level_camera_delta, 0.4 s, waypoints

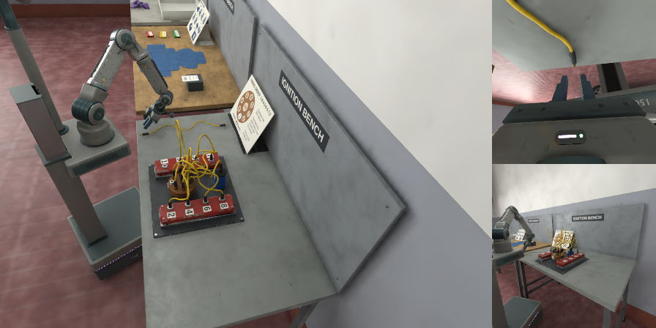R -493 1139 1408, -59 79 -16, 25 -1 -97, 24. Base. Camera 1210, 6 71 71, 100 -9 0

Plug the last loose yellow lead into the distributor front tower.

R494557499498495507500 B500500500
